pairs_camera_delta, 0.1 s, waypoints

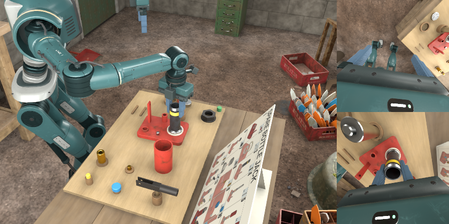R 25 -3 1168, 0 79 61, 83 34 -44, 38. L -104 -357 1348, 0 79 61, 17 60 -78, 110. Base. Camera 828, 0 -79 -61

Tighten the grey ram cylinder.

R: position x=+0 y=+0 z=+0 rotation rx=-0.5 ry=+9.3 rz=+6.9 grip=-15 | L: position x=+0 y=+0 z=+0 | base forward=+0 left=+0 turn_left=+0.0
